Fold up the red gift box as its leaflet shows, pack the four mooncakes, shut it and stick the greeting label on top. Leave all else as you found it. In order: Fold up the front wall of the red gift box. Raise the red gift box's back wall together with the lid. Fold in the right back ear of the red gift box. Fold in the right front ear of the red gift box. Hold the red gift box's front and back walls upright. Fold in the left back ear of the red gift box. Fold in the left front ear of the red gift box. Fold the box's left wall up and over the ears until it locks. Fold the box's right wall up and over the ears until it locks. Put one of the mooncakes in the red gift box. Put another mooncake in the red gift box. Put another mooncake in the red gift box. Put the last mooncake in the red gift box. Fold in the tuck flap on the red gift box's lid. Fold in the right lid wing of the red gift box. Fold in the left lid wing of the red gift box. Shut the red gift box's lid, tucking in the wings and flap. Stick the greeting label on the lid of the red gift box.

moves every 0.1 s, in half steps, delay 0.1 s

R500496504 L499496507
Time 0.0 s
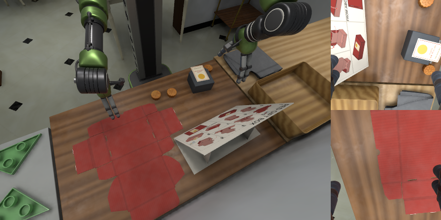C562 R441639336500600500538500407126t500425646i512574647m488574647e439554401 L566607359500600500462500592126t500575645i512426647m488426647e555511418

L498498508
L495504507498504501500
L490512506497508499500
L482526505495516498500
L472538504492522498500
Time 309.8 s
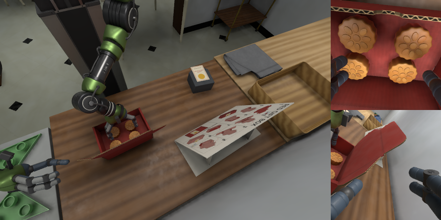C562 R417625265597518519526426438066t500458645i512540646m488541647e368574325 L453666312511596475589502546103t500560646i512440647m488441647e459580394

R553500529508500507500 L516502512498500501500t500489500i500511500m500511500
R554500527509504508500 L516502512t500497500i500502500m500502500
R541498520508504507500 L516502512t500493500i500505500m500505500
L517502509t500499500i500500499m500501500
L516502507t500495500i500504500m500504500
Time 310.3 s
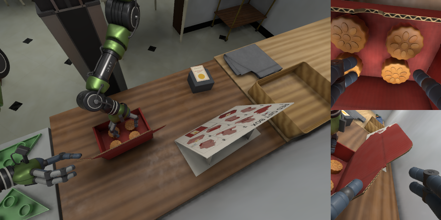C562 R427626270596520520528430434066t500458645i512540646m488541647e371575329 L456666314510596474589503546078t500547646i512452647m488452647e461580396

R502498503 L516502507t500501500m500502500
L515502510t500496500i500504500m500503500
L515502510498498501500t500501500i500501500m500501500
L515506510
L512512509
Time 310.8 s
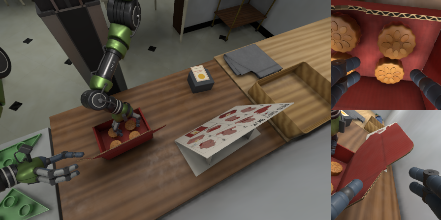C562 R428626270596520520528431433066t500458645i512540646m488541647e371575329 L459667315510596474589503546070t500543646i512456647m488456647e462581398

L508524507
L505536504
L503544501
L501550502
L502552503
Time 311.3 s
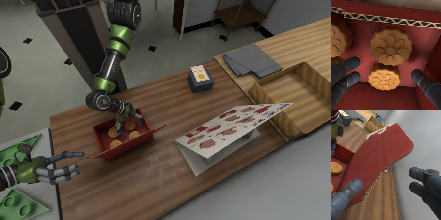C562 R428626270596520520528431433066t500458645i512540646m488541647e371575329 L460672316510596474588504546072t500545646i512456647m488456647e462580397

R507498505501500502500 L500550504
R539500512511502507500 L500538504
R574502518521502516500 L501530506
R590504520522502515500
R582502518 Li500497502
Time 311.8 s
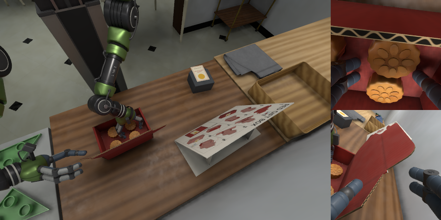C562 R432625272595522520530435430066t500458645i512540646m488541647e372575329 L460677315511596473588503547073t500547645i512458645m488456647e460579393

R554500513496502498500
R531496506477500488500 Lt500498501
R513494502464500481500 Li500497503
R506494499458498478500 Li500496503
R502496499456496475500 Lt500497502
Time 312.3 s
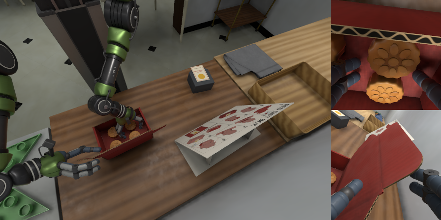C562 R443626274596522519529433432066t500458645i512540646m488541647e375576331 L460677315510596474588503547073t500547645i512457645m488456647e460579393

R500496500457494474500
R499498503457490474500 Li500495503
R498498508457488474500 L504530507t500497501
R496500509457486474500i500501500 Li500495503
R495500512457486474500 Li500494503
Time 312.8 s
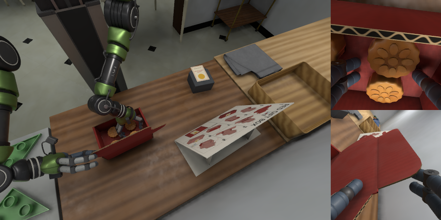C562 R442624275598510519518412456066t500458645i512541646m488541647e373578336 L460677316510596473588503547073t500546646i512457646m488456647e460579393

R495504512457488474500 Lt500496501
R494508513455492473500 Li500494502
R494512513453496474500t500499500
R494514515454498476500 Li500494502
R495512512464500481500 Li500494502
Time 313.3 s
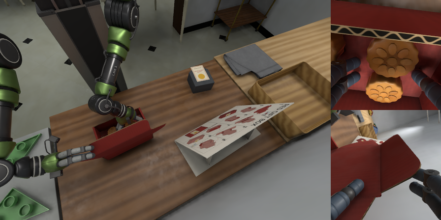C562 R441625278597500525505402483064t500460645i512541647m488541647e372579340 L460677316510596473588504547072t500545646i512456647m488456647e461580393

R498510505t500495501 Li500493502
Rt500493501i500499500
Rt500492501
R502504496t500491501
Rt500490500
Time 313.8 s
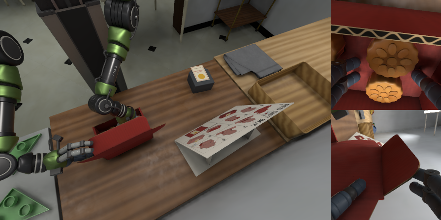C562 R440626280597497526497400498062t500463645i512542647m488541647e371580344 L460677316510596473588504547072t500545646i512456647m488456647e461580393

Rt500489500
R502506496496500498500t500489500 Li500492501
R499516503484500493500t500489500
R494530510473498485500t500489500i500498500
R491546517468498484500t500489500
R490558519472498486500
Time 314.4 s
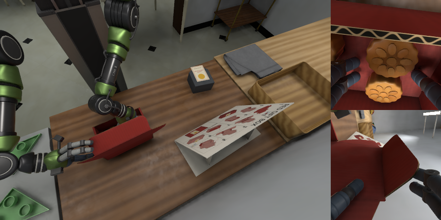C562 R440627281596495526494400503066t500459646i512542647m488541647e371580344 L460677316510596473588504547072t500545646i512456646m488456647e461579393

R490564519483500491500 Lt500498501
R491564517496500498500t500496500i500498500m500499500
R491558517511502507500t500505499i500495499m500496499
R491552517524502514500t500511498i500490499m500492499
R493546516536502519500t500514498i500488499m500487499
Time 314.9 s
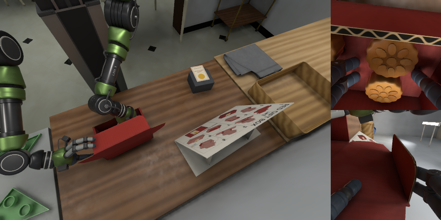C562 R438637285596492527489401512071t500456646i512545647m488544647e371580343 L460677316510596473588503547072t500545646i512456646m488456647e461579393

R492540514540502521500t500509499
R496530509533500518500t500501500i500498500m500487499 Li500492502
Rt500489501i500506500m500495500
R501510502510500506500m500496500
Rm500495500
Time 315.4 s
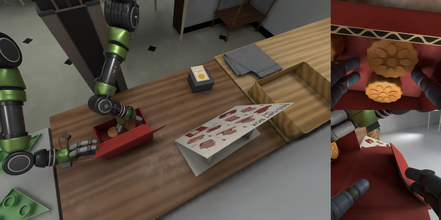C562 R436644287597497525500400492058t500465645i512536646m488544646e371579341 L460677316510596473588503547072t500545646i512456646m488456647e461580393

Rm500493500
Rm500492500
Rm500491500 Lt500499501
Ri500500501m500490500
Rm500489500 Lt500499500i500491501
Rm500489500
Rm500488500
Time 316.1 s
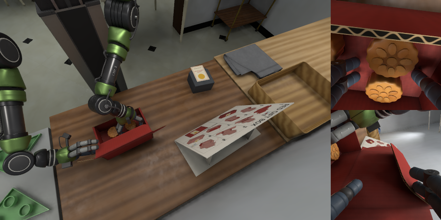C562 R436644287597498525500400491068t500458645i512541647m488545647e371579341 L460677316510596473588504547072t500545646i512456646m488456647e461580393

hold
Rm500489499 Li500490502
hold
Rm500490499
R502502499500500500500m500490499 Lt500498501
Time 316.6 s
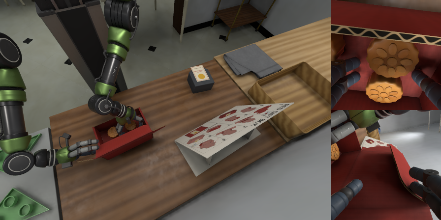C562 R436644287597498525500400491066t500458645i512541647m488541647e371579341 L460677316510596473588504547072t500546645i512456646m488456647e461579393

R503490494488500495500
R506478490477500488500 Li500489502
R507462484472498486500
R505454484477498488500m500494499
R501448481494500497500m500496499
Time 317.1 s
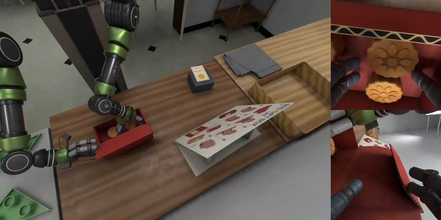C562 R437641286597496526496400500064t500458645i512541647m488536646e371579343 L460677316510596473588504547072t500545645i512456646m488456647e461580393

R495448480512502505500m500498500 Li500489502
R490452478528502514500m500500499
R485456478536500519500m500501500
R477462476540500521500m500502500
R466468473539500519500m500505501 Li500488502
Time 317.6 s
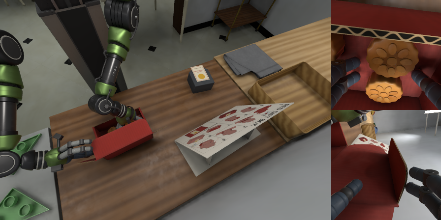C562 R435631283597497525499400494063t500458645i512541647m488535646e370580345 L460677316510596473588504547072t500545645i512456646m488456647e461580393

R440476463532500516500m500505501
R414482454525500511500 Lt500499502
R393488448519498510500m500502500
R390492447516498507500 Lt500499501i500488501
R417494460512498505500 Li500488501
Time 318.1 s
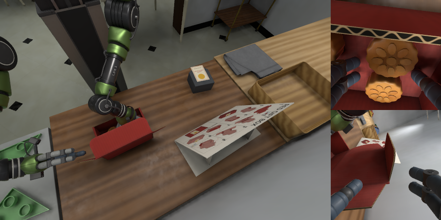C562 R423626276597503525509404474066t500458645i512541647m488540647e368578338 L460677316510596473588504547072t500545646i512456647m488456647e461580393

R452498477
hold
hold
hold
hold
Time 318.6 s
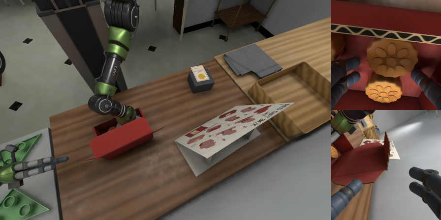C562 R412625271597503526511406469066t500458645i512541647m488541647e366576331 L460677316510596473588504547072t500545646i512456647m488456647e461580393

Li500487501
Li500487500
R502502496 Lt500500501
R502504495 Lt500500501
Lt500501500
R502502496
hold
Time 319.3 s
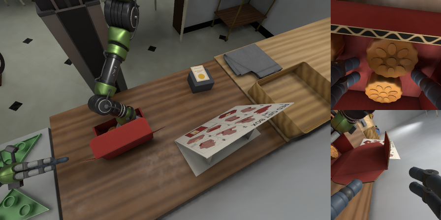C562 R412626271597503526511406469066t500458645i512541647m488541647e365576330 L460677316510596474588503547072t500545645i512456646m488456647e461580393

hold
hold
R513506490501512511500
R524512482504522523500
R533516477506532531500 Lt500500501
R538516474506534535500 Li500486501
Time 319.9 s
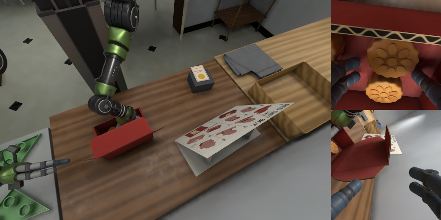C562 R414627269598509520515407467066t500458645i512541647m488541647e366576332 L460677316510596474588504547072t500546645i512456646m488456647e461580393

R538518474506536535500
R539516471506536535500
R539518471506538535500
R539516471506538535500
R539516480505536534500 Li500486502
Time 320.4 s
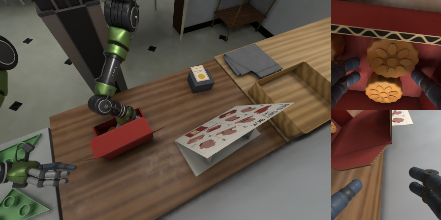C562 R421631263595533497528414458066t500458645i512541647m488541647e369579340 L460677316510596474588503547072t500545645i512456646m488456647e460579393

R536512491505530529500
R531504519505522520500
R522496543
R510494563502506503500 Li500485501
R502496568503504498500
